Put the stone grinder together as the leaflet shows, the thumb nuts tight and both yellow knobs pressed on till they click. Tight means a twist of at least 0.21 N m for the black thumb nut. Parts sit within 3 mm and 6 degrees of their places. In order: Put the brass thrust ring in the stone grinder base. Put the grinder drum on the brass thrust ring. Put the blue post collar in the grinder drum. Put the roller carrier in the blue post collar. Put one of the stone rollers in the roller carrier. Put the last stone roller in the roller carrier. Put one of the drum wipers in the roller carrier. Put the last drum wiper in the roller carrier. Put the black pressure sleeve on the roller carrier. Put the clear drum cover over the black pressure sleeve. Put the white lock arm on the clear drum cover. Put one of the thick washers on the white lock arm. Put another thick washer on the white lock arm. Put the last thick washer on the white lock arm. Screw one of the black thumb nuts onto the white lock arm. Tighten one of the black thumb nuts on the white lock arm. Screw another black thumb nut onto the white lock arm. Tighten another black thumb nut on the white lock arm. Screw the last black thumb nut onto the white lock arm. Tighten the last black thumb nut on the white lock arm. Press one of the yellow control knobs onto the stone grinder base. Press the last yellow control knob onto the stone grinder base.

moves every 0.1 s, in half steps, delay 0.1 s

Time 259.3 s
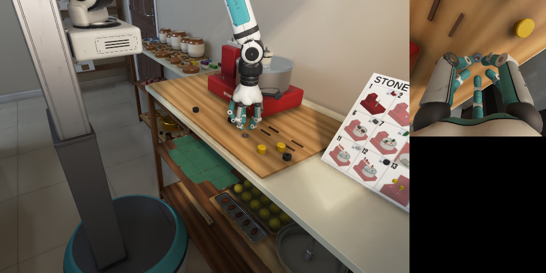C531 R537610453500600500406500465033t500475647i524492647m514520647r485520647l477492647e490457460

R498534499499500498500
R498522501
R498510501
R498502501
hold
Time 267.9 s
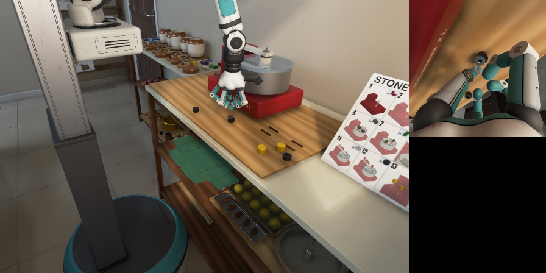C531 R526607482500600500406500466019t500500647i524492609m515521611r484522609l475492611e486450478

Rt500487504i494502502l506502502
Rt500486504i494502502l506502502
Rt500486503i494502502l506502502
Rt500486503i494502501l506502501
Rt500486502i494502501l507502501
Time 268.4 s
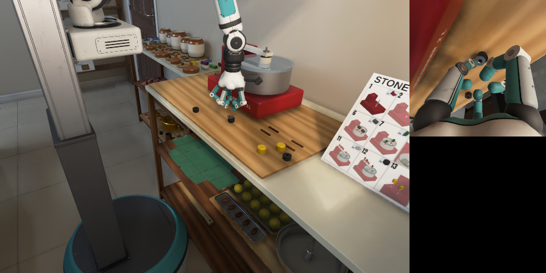C531 R526607482500600500406500466032t500483651i517494613m516522609r484522608l483495614e486450478

Rt500486501i493502501l507502501
Rt500486501i494502501l506502501
Rt500486500i496501502l503501503
Rt500486499i498501504l501500504
Rt500487498i500500504l500500505
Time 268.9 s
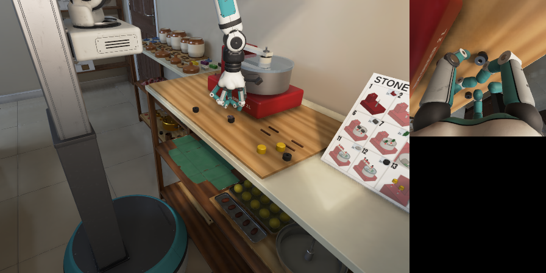C531 R526607482500600500406500466047t500460653i509497615m516522609r484522608l491497617e486450478

Rt500487498i501500505l499500505
Rt500489497i501500505l499500505
Rt500486497i493502500l507502500
Rt500504498i499500504l498499505
Rt500525498i504499506l496499506
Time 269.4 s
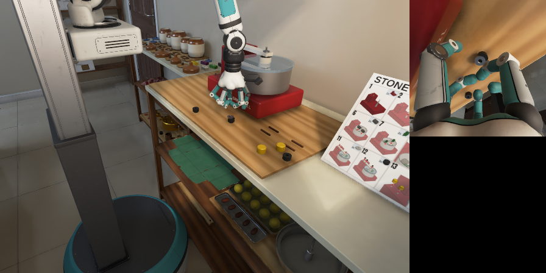C531 R526607482500600500406500466060t500440649i507498621m516522609r484522608l492498623e486450478

Rt500516503i506498507l494498507
Rt500523496i505498506l496498506
Rt500524493i504499505l497499505
Rt500525491i503499505l497499505
Rt500521493i503499505l497499505
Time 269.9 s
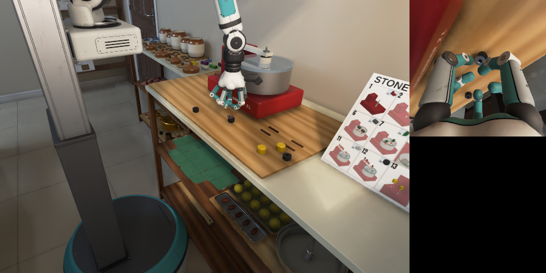C531 R526607482500600500406500466035t500478645i514496631m516522609r484522608l485495633e486450478

Rt500518492i503499504l496499505
Rt500518491i503499504l496499504
Rt500517490i503499504l496499504
Rt500516489i503499504l496499504
Rt500513490i503499504l496499504
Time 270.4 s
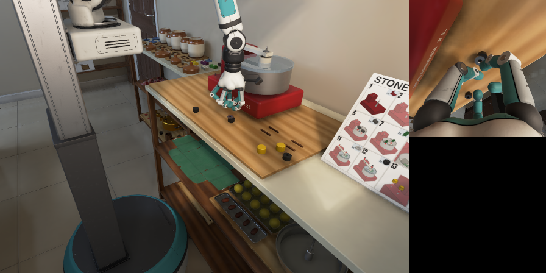C531 R526607482500600500406500466025t500507631i518494638m516522609r484522608l480494640e486450478

R498496499500498500500i503499504l496499504
R498486499501486498500i503499504l496498504
R498474499503470495500i504499504l496498503
R498458499504452493500i504499504l498499502
R498448499506440492500i504499503
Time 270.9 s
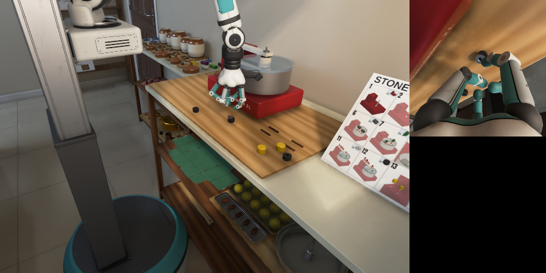C531 R526603482502600502413503452032t500518623i524492644m516522609r484522608l474491646e484448478

R498446499506434492500
R498448499507434494500
R499450496509434493500
R499452496511432495500
R497454497512430497500
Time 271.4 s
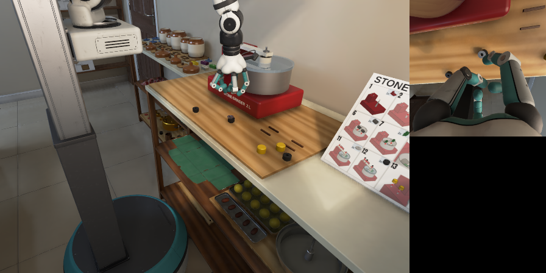C531 R526589482506599511456512411032t500518623i527492646m516522609r484522608l473491647e475438474

R497456497512430499500
R497458497512428499500
R499460496513428501500
R497464497513428503500
R497468497511428503500
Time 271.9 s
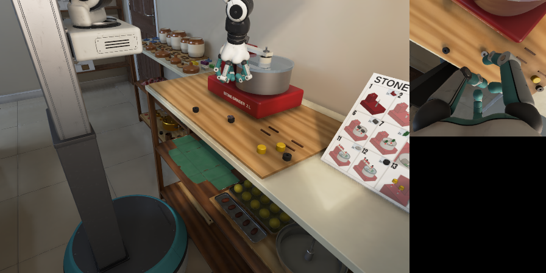C531 R525578482495597523520523405032t500518623i527492646m516522609r484522608l473491647e469434470

R497474497510428506500
R495478497510430507500
R495482497510430507500
R495486497508430508500
R493494498505432511500
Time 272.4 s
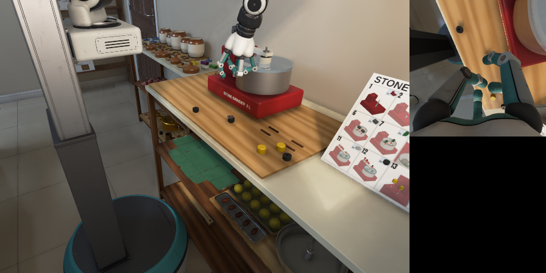C531 R524572481475594522572534440032t500518623i527492646m516522609r484522608l473491647e472436470

R493498498505434511500
R493506498505436509500
R493512498503436510500
R491518498501436510500
R491524498499438511500
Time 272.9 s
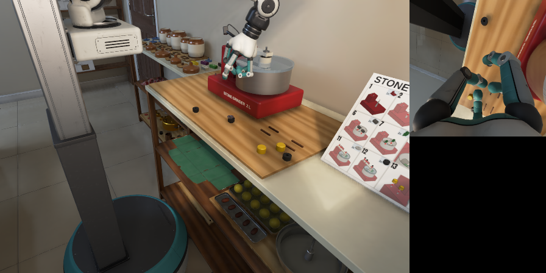C531 R522573480457590504590543493032t500518623i527492646m516522609r484522608l473491647e478442474

R489532497498440509500
R487542497496440509500
R487550497496436509500
R487556497494432510500
R487556497492430508500
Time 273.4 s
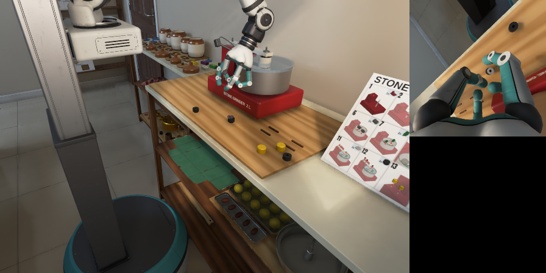C531 R520584479455586475575552542032t500518623i527492646m516522609r484522608l473491647e485450483

R487556499492430508500
R490554501491430507500
R490552501491430505500
R495548504490430503500
R500544506490432503500
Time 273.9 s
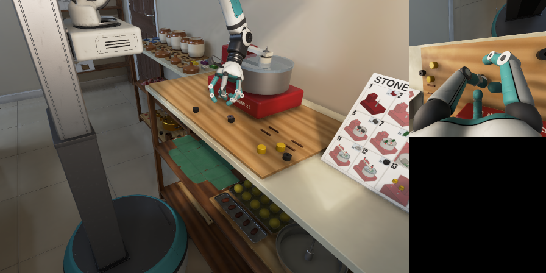C531 R518599478476580444531561573032t500518623i527492646m516522609r484522608l473491647e488459496

R509534510490438501500
R516524514491444498500
R521516515491450498500
R523512516493454498500
R520510511495464497500
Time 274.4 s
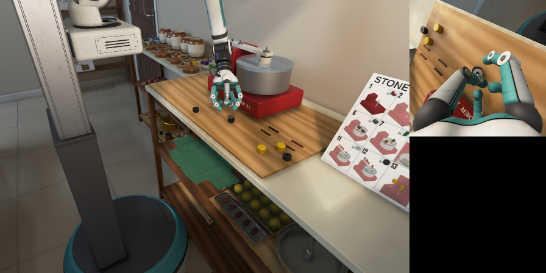C531 R523607481509574433490567573032t500518623i527492646m516522609r484522608l473491647e486464507

R512506507496474499500
R505504503498486499500
hold
hold
hold
